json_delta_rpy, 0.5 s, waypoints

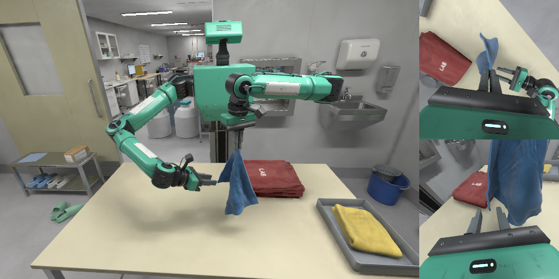R 531 -98 195, -39 82 -42, 90 43 -1, 34. L 583 -3 373, 0 -1 -100, 40 -91 1, 4. Base. Camera 1180 -108 679, -91 1 -42, 3 100 -4

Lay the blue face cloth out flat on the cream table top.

{"right": {"position": {"x": -21.1, "y": 45.3, "z": -18.6}, "rotation": {"roll": 1.3, "pitch": 0.4, "yaw": -3.1}, "grip": 0.21}, "left": {"position": {"x": 0.1, "y": 0.1, "z": 0.1}, "grip": 0.06}}
